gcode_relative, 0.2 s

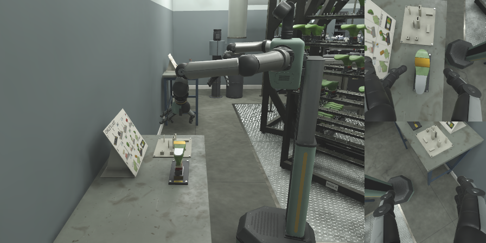R 497 -284 332, 13 61 -78, 98 -20 1, 126, tips 0 -75 145, 23 74 147, 0 74 147, -23 74 147. L 546 488 288, 16 -50 -85, -96 -27 -2, 78, tips 0 49 145, 23 -103 129, 0 -47 147, -23 -102 130. Base. Camera 98 1875 773, 29 -90 -32, -95 -30 -1

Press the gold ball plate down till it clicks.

M2
